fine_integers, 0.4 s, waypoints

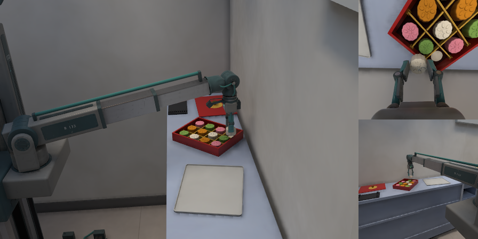R 899 200 106, 0 0 -100, -6 100 0, 42. Base. Camera 671 -1398 938, 0 90 -44, 100 -3 -6
89922,20031,10626,921,-31356,55,4241,0,0,0

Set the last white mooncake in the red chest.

91127,26999,9226,1004,-31385,-23,4051,3,-63,0
